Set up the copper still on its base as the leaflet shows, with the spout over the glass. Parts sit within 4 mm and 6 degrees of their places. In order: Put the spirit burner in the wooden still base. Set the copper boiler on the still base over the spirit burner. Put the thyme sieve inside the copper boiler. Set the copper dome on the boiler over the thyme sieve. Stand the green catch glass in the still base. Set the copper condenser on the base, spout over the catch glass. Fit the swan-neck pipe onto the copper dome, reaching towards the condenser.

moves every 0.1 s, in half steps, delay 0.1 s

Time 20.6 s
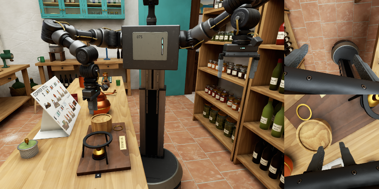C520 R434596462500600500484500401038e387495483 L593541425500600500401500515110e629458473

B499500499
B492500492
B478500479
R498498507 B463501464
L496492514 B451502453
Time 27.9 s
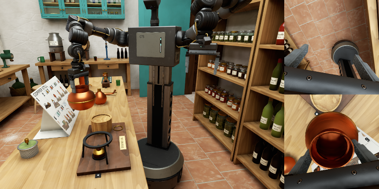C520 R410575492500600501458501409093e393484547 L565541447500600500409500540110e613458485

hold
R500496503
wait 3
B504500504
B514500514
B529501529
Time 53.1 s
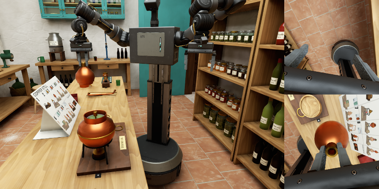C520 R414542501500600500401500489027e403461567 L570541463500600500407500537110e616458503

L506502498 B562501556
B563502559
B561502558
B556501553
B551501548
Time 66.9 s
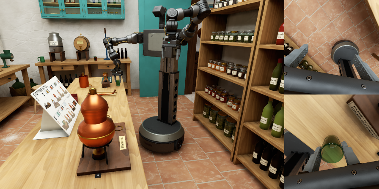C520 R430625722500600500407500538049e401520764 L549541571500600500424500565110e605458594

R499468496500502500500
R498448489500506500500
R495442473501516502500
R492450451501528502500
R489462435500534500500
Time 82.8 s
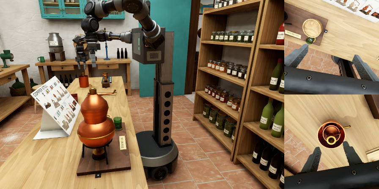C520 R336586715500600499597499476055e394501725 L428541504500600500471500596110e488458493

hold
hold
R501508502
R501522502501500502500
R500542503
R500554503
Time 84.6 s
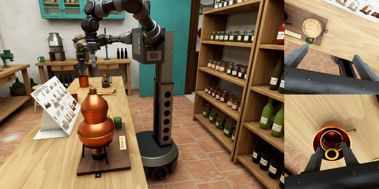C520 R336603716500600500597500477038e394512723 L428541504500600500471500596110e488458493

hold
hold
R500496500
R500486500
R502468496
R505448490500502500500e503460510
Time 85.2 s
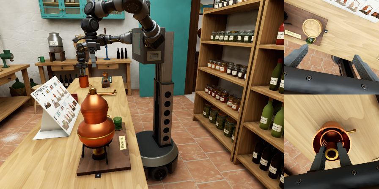C520 R336603716500600500597500477028e394511723 L428541504500600500471500596110e488458493

R516436473500504500500
R530438445500508500500
R540446424500510500500e509458516
R543452415500512500500e504458502
R545454411500514500500e502454493
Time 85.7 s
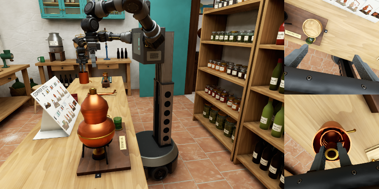C520 R341589706500600501596500472028e395501727 L428541504500600500471500596110e488458493

R545456411500514500500e500456484
R545456411499512498500e496454471
R546456413499512498500e495460467
R545454411500514500500e496458461
R545456414500514500500e496456456
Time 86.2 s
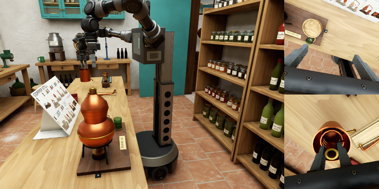C520 R353578682500600501592500460028e395489722 L428541504500600500471500596110e488458493

R545456411500512500500e496458453
R545456414500512500500e500454448
R540460421499512498500e501458449
R535466436499510498500e500472457
R525474452500506500500e500484469
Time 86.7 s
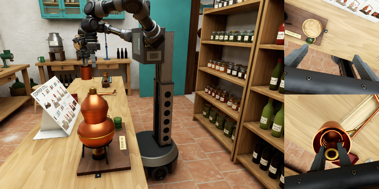C520 R364567660500600501586500449028e394478709 L428541504500600500471500596110e488458493

R516482470500504500500e500490479
R510490484e501494489
R505494493498502501500e500496497
R502496499e500498500
R500498500500500500500
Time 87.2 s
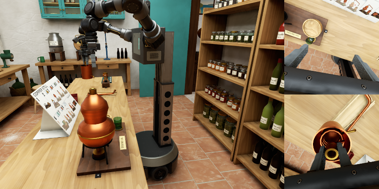C520 R368564652500600501584500446028e394476704 L428541504500600500471500596110e488458493

hold
hold
R501496502 B500500502
R501496502 B500500508
B500500517
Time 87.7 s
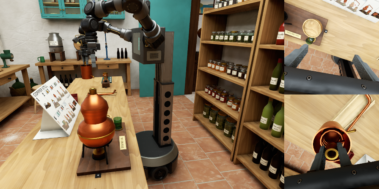C520 R368564652500600501584500446028e394476704 L428541504500600500470500596110e488458493

B500500527
R502496496 L505500496 B500500535
B500500543
R502496496 B500500551
B500500558
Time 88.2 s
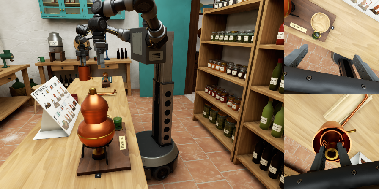C520 R367564635500600501590500456028e387476690 L443541495500600500460500592110e504458490

L503500500 B500500563
L504500499 B500500569
B500500574
R504496499 B500500577
B500500579
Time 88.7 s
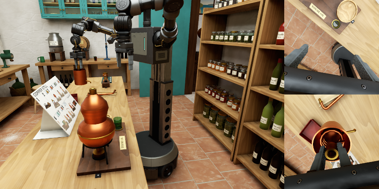C520 R371564598500600501598500479028e378476656 L480541480500600500439500579110e540458491

B500500582
B500500581
B500500581
R500496500 B500500580
B500500577
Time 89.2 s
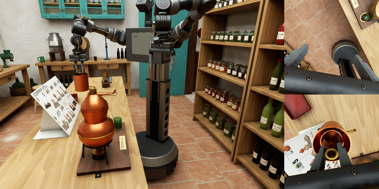C520 R390564555500600501600500510028e378476612 L529541476500600500418500557110e583458504

B500500574
B500500568
B500500563
R498496504 B500500556
L498498501 B500500550
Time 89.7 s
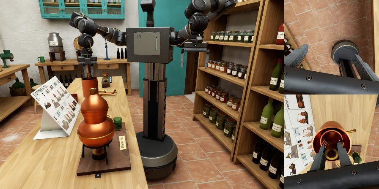C520 R416564523499600500593500536028e389476574 L571541484500600500405500533110e615458526

B500500543
B500500535
R498498501 L498500501 B500500525
R497498503 L497500500 B500500517
R495498504 L494498500 B500500509
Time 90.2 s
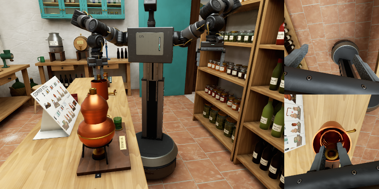C520 R434563509499600500587500550028e399476556 L593541494500600500402500518110e630458542

hold
hold
hold
hold
R502500490500502500500
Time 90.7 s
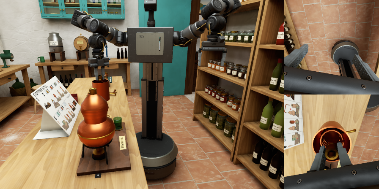C520 R435564508500600500586500551028e400476554 L594541495500600500401500516110e631458543

R505504478500506500500
R506510455500514500500
R506516434500520500500
R509524413500526500500
R513526402498530501500
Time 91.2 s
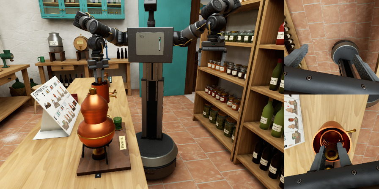C520 R436566499500600501590500543028e406479549 L594541495500600500401500516110e631458543

R513524407498528501500
R512520421498522501500
R507512447498516501500
R504506468498510501500
R501500486
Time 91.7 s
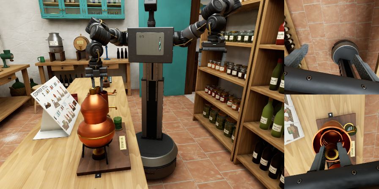C520 R439573477499600501598500522028e429490537 L595541495500600500401500516110e631458543

hold
hold
hold
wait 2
R501494502
hold
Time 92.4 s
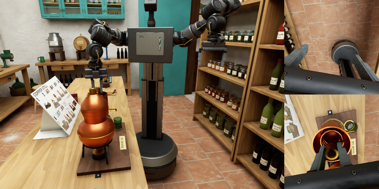C520 R439573475499600501598501520028e433491536 L594541495500600500401500516110e631458543

hold
hold
R504506499499500498500
R509516498
R507526496
R503528497
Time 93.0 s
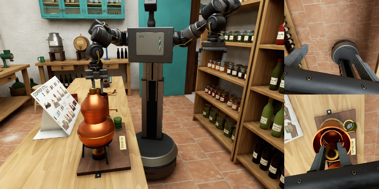C520 R440575475500600500598500520028e432493535 L594541495500600500401500516110e631458543

R503526500
R501516502
R501506502
hold
R500498500
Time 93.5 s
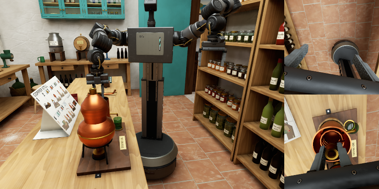C520 R440581474500600500598500520028e433497535 L594541495500600500401500516110e631458543

hold
R501498502499500498522
hold
hold
hold
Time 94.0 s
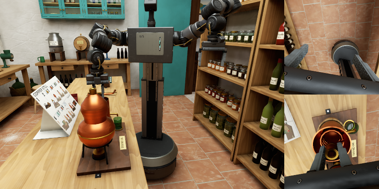C520 R440581474500600500598500520035e433497535 L594541495500600500401500516110e631458543

hold
hold
R498500501
R498490501
R498476501
R498454501e500462506
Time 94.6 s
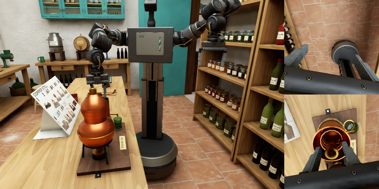C520 R440580474500600500598500520050e432496535 L594541495500600500401500516110e631458543

R500438506500496500500
R495444528500484500500
R490462553500474500500
R488488566500466500500
R485510568500462500500
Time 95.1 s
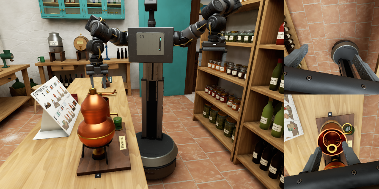C520 R439568480500600499595500530050e424485539 L595541495500600500401500516110e631458543

R486524570500462500500
R488528571500462500500
R489530573502462499500
R488532571503460500500e451500529
R486534573501460502500e455500528
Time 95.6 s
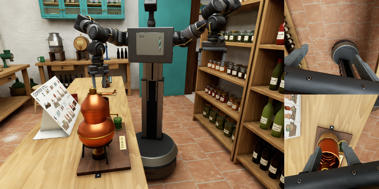C520 R436574499500600499579501561050e405483548 L594541495500600500401500516110e631458543

R488534571500462500500e455506528
R488534571502462499500e458508528
R488534571502462499500e458514528
R489532570500462500500e464512526
R488532571500462500500
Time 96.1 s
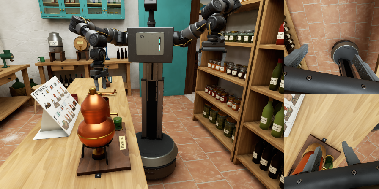C520 R433583518500600499552500585050e393485556 L594541495500600500401500516110e631458543

R488534571500462500500
R488534571500462500500e463532527
R486534570501462502500e463540527
R486534570501462502500
R488534571500462500500
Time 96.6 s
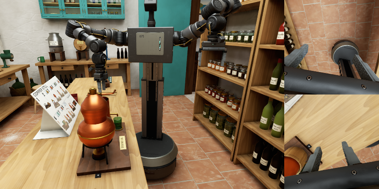C520 R429592537500600499519501598050e384491563 L594541495500600500401500516110e631458543

R488532571500462500500
R488532571500462500500e468544533
R486534573502462499500e468548536
R485534571502462499500e472542535
R486532567500462500500
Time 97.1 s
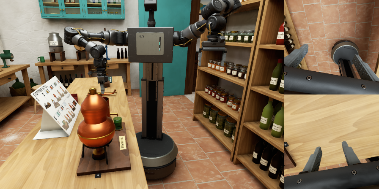C520 R426601555500600499484501599050e375502571 L594541495500600500401500516110e631457543

R490528562500468500500
R493522551500474500500
R496516535500482500500
R494510521501488502500
R498504510
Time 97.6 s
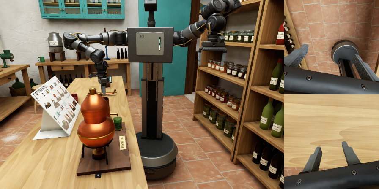C520 R423607570501600499458501591050e370509579 L594541495500600500401500516110e631458543

R500502503
hold
hold
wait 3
R499502498
hold
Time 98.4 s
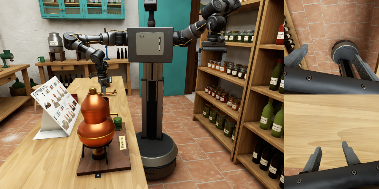C520 R423608571500600500456500590050e370510579 L594541495500600500401500516110e631458543

R500500500
hold
hold
B500500496
B500500487
B500500478
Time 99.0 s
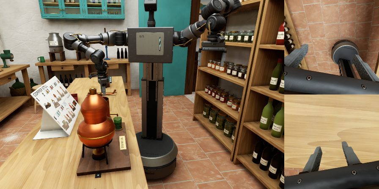C520 R423608572500600500456500590050e370510580 L594541494500600500401500517110e631458543

B500500479
B498500489
B488500490
B473500480
R504496507 L504496507 B459501467
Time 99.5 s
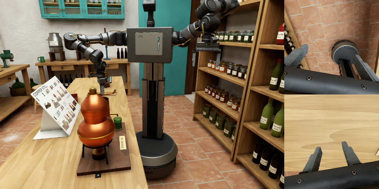C520 R419609580500600500462500593050e367510590 L585542492500600501403500523110e626458538

R499496514497500500500 B450502459
B444502455
L495498504 B445502457
B451502462
B462501470
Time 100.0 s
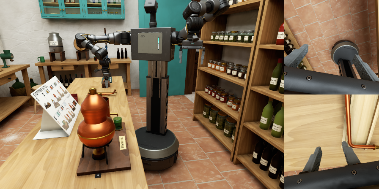C520 R420608625500600499477501597050e370510639 L570540513500600499408500538110e618458549

L503506492 B475501481
R499502493 L500502494 B490500493
hold
L498504491
hold
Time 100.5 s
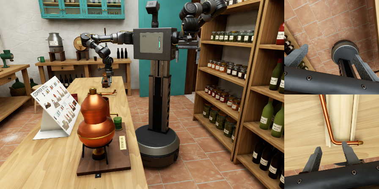C520 R422608637500600499482501598050e373510660 L567541518500600500409500543110e615458554

hold
hold
hold
hold
hold
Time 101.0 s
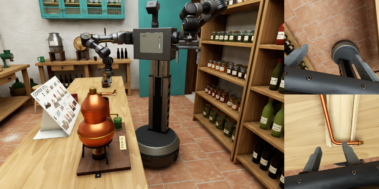C520 R422608637500600499481501598050e373510660 L567541518500600500409500542110e615458554

hold
R501500502500500500486
R496506501
R490518498
R480534496e497532524
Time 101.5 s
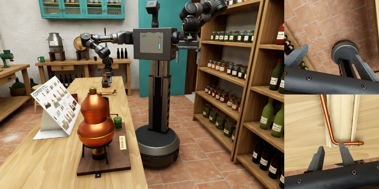C520 R422609637500600500481501598036e373510660 L567541518500600500409500542110e615458554

R474550494e495542531
R469566495e501548526
R470572496e500540518
R479566497e505538509
R490552498
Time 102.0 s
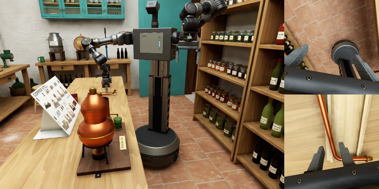C520 R415625636500600500481500598036e373520665 L567541518500600500409500542110e615458554

R499538498
R500524500
R502510499
hold
R500500500
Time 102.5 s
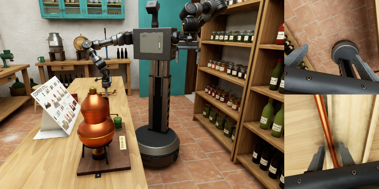C520 R414632635500600500481500598036e374526665 L567541518500600500409500542110e615458554

hold
R500500500500500500464
hold
hold
hold
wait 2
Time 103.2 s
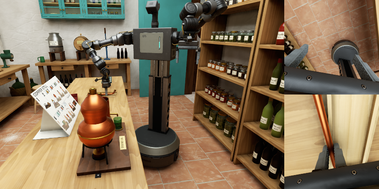C520 R414633635500600500481500598014e374526665 L567541518500600500409500542110e615458554

R500498500
R500490500
R500476500
R505456496500500497500
R512438490501500492500
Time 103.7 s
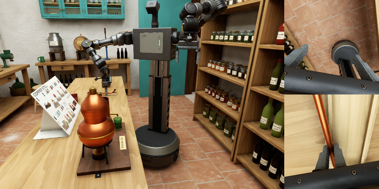C520 R414629635501600499481501598013e373525666 L567541518500600500409500542110e615458554

R526426475500496482500
R537428460498492473500
R544430449493490467500
R542432445490490464500e496470511
R540434445487488466500e496472511
